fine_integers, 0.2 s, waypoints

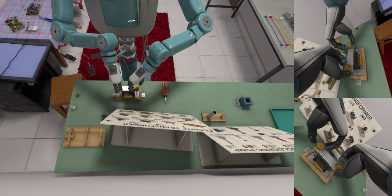R 496 -15 912, 0 -1 -100, 99 14 0, 30, tips 15 24 124, 24 68 125, 6 69 125. L 496 81 912, 0 1 -100, -58 82 1, 28, tips 15 -25 124, 24 -69 125, 6 -68 125. Base. Camera 868 86 1558, -42 6 -90, 3 100 6
49621,-1522,91216,20487,23707,-135,3010,1476,2361,12439,2429,6848,12495,626,6895,12492,49617,8137,91208,9526,-29934,-147,2821,1550,-2512,12445,2394,-6853,12527,594,-6812,12455,0,0,0

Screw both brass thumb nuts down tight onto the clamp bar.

49607,-1512,91202,14521,27853,-26,2993,1506,2367,12453,2429,6858,12493,676,6944,12490,49653,8036,91194,16075,-26993,-38,2936,1566,-2556,12447,2392,-6789,12526,593,-6937,12553,4,2,1
